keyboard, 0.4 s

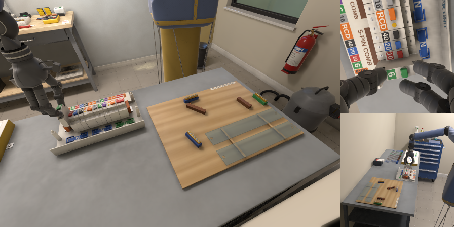R -421 359 403, 1 100 -3, 13 -3 -99, 28, tips 0 -27 176, 15 33 179, -15 14 174. Base. Camera 1337, -2 71 70, 100 3 0

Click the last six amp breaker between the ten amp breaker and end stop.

> d2 f8 w1 x15
